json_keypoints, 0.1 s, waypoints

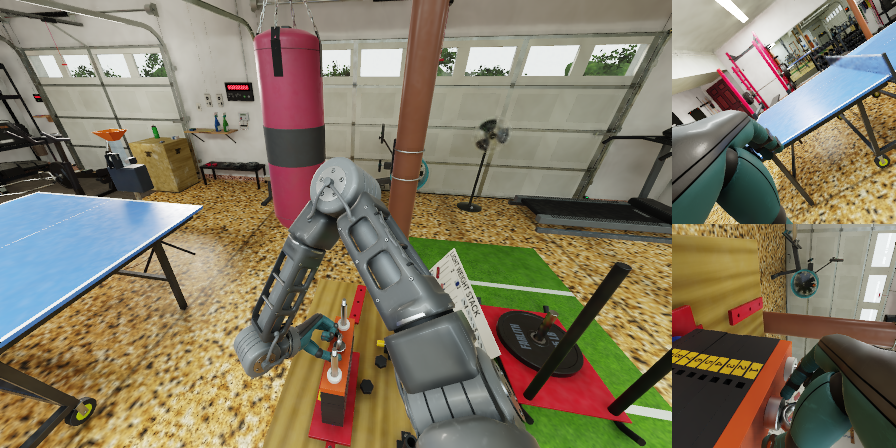R 198 -482 221, -82 0 -57, 0 -100 0, 25, tips 15 19 125, 16 75 126, 7 44 71, -10 40 63. L 499 341 366, 39 -1 -92, -92 0 -39, 96, tips 15 12 123, 21 -106 124, 4 -106 125, -13 -107 122. Base. Head -85 30. Camera 168 -90 803, 7 -86 -50, -100 -9 0
{"right": {"points": [296.0, -482.5, 289.6, 197.6, -459.6, 221.0, 197.6, -504.9, 221.0], "thumb": [15.2, 19.1, 124.6], "index": [15.6, 74.8, 125.7], "middle": [6.5, 44.0, 70.8], "ring": [-9.9, 40.0, 63.4]}, "left": {"points": [452.1, 341.7, 476.8, 445.2, 341.0, 343.7, 552.1, 340.9, 388.8], "thumb": [15.1, 12.0, 123.1], "index": [21.1, -105.7, 124.2], "middle": [4.0, -106.2, 125.3], "ring": [-12.5, -106.9, 121.5]}, "base": [0.0, 0.0, 0.000], "head": [-1.485, 0.522]}

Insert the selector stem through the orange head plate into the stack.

{"right": {"points": [308.7, -481.8, 323.9, 210.3, -456.6, 255.2, 210.2, -506.5, 255.2], "thumb": [15.2, 15.4, 124.6], "index": [15.6, 78.6, 125.7], "middle": [6.5, 43.2, 73.6], "ring": [-9.9, 40.2, 65.8]}, "left": {"points": [453.0, 341.8, 477.8, 445.5, 340.8, 344.8, 552.6, 341.5, 389.3]}, "base": [0.6, 0.0, -0.001], "head": [-1.482, 0.524]}
